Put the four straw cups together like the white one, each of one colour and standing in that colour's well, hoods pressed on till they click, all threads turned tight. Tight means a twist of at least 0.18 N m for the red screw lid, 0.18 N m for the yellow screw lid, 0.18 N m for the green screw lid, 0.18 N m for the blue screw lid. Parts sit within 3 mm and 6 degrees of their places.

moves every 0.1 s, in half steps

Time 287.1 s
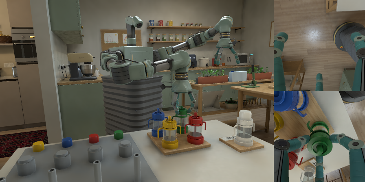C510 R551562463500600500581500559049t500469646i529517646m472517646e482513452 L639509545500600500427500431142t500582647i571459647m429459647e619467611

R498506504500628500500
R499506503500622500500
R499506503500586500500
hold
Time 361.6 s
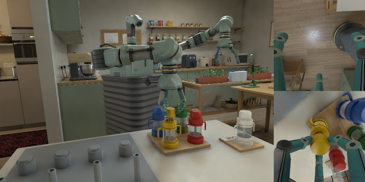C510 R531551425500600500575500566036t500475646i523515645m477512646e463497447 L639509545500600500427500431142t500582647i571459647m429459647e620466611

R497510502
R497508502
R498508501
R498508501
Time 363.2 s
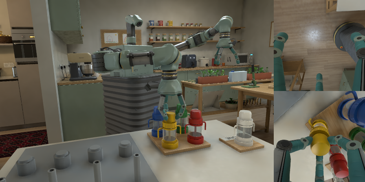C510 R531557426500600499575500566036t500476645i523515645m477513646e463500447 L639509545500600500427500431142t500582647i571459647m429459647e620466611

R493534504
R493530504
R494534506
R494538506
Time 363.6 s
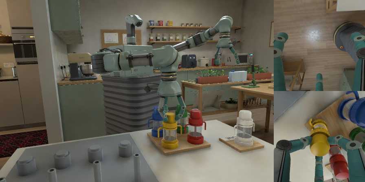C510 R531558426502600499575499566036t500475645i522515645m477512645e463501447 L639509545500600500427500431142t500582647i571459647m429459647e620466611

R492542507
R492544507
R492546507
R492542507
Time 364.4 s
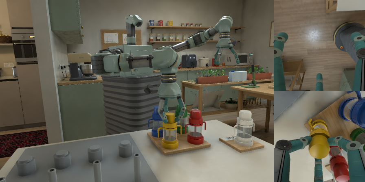C510 R531560426502600498575500566036t500473645i520516643m477510644e463502447 L639509545500600500427500431142t500582647i571459647m429459647e620466611

hold
hold
hold
hold
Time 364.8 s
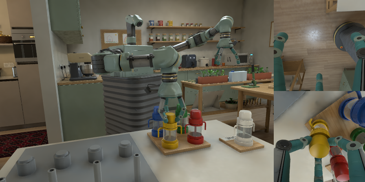C510 R531559426501600499575500567036t500474646i520516644m477510644e463501447 L639509545500600500427500431142t500582647i571459647m429459647e620466611

hold
hold
hold
R498498501
hold
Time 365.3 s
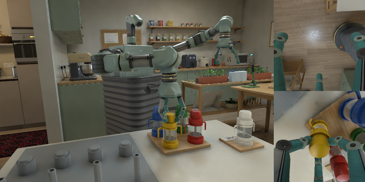C510 R531559426501600499575500566036t500473646i520516644m477510644e463501447 L639509545500600500427500431142t500582647i571459647m429459647e620466611

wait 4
R498498501
hold
Rt500525489i474481484m529486484
R497500502501500502500t500508498i491494497m509495497
R495504503t500499500i501500500m499500500
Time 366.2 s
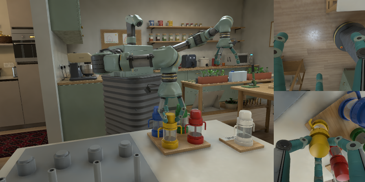C510 R531559426501600499575500566037t500473646i521517645m476510645e463501447 L639509545500600500427500431142t500582647i571459647m429459647e620466611

Rt500498500i501501500m499501500
R495504503501500502500t500498500i502501500m499501500
hold
Rt500499499
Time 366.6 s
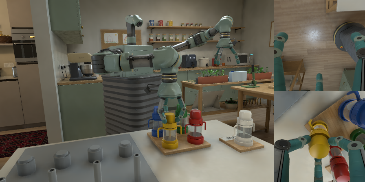C510 R531559426500600500575500567042t500470646i522518644m474511645e463501447 L639509545500600500427500431142t500582647i571459647m429459647e620466611

hold
Rm500500499
Ri502501500
hold
Ri503501501
R498494501
R498480501
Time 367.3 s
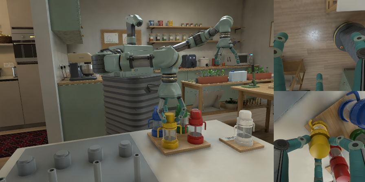C510 R531559426500600500575500566044t500469645i524518644m474511644e463501447 L639509545500600500427500431142t500582647i571459647m429459647e620466611

R498460501
R496432505i499499500
R492410510i498499500
R485394522m500501501
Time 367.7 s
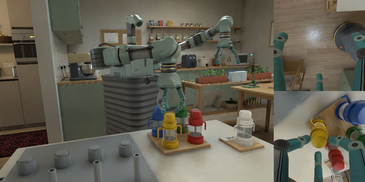C510 R530548427500600500575500566043t500469645i523518645m474511644e462496447 L639509545500600500427500431142t500582647i571459647m429459647e620466611

R476390535t500499501i502499501m499503502
R463398552t500498501i504499501m498504502
R456414563i504499501
R453438567i503500501
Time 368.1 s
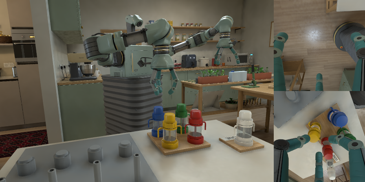C510 R524531436500600499575501566048t500468646i527517646m472515646e456486447 L639509545500600500427500431142t500582647i571459647m429459647e620466611

R457460562i502500501m499501500
R465478551
R473490537m500501500
R484494521
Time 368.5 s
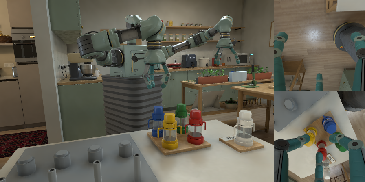C510 R518527444500600499575501566049t500468646i528517647m472516646e450484447 L639509545500600500427500431142t500582647i571459647m429459647e620466611

hold
R498498504
hold
hold
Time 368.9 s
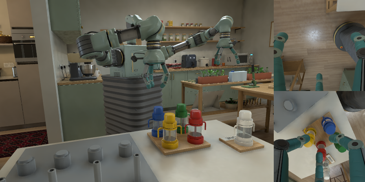C510 R518527444500600500575500566049t500468646i528517647m472516646e449484447 L639509545500600500427500431142t500582647i571459647m429459647e620466611

hold
hold
hold
R497498502
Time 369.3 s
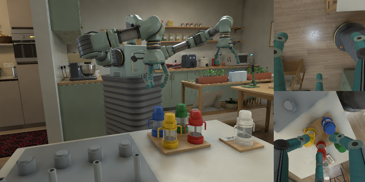C510 R518527444500600500575500566049t500468646i528517647m472516646e449484447 L639509545500600500427500431142t500582647i571459647m429459647e620466611

hold
hold
hold
hold
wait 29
done
